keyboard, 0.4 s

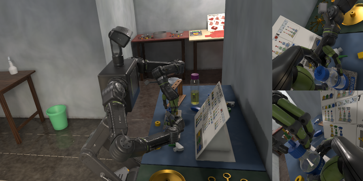R 125 733 1141, -36 34 87, 92 0 38, 47, tips 15 14 124, 24 76 126, 6 76 125, -10 43 56, -22 42 51. L 121 658 1148, -1 100 0, -52 0 85, 50, tips 15 -14 124, 24 -80 126, 7 -79 125, -10 -40 66, -21 -39 60. Base. Camera 1642, -5 41 91, 99 11 0

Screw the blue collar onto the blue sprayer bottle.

R> x15 L> s1 k1 q27
